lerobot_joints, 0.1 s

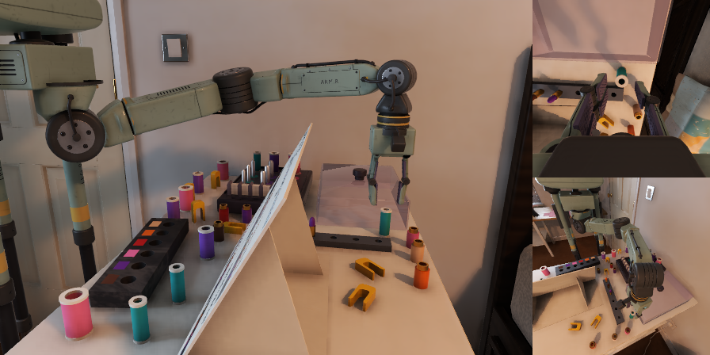R joints -36 103 94 55 -103 -94 -111, 881 98 96, 0 0 -100, 100 4 0, 45. Torso joints 592. Base. Camera 775 -753 377, -17 94 -28, 98 18 -1
{"j1.pos": -36.3, "j2.pos": 102.8, "j3.pos": 94.1, "j4.pos": 54.9, "j5.pos": -103.0, "j6.pos": -94.0, "j7.pos": -111.1, "grip.pos": 37, "t1.pos": 592.0, "forward.pos": 0.0, "left.pos": 0.0, "turn_left.pos": 0.0}

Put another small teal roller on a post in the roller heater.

{"j1.pos": -36.3, "j2.pos": 102.3, "j3.pos": 94.2, "j4.pos": 54.8, "j5.pos": -102.6, "j6.pos": -93.6, "j7.pos": -111.0, "grip.pos": 37, "t1.pos": 592.0, "forward.pos": -0.1, "left.pos": 0.1, "turn_left.pos": 0.0}
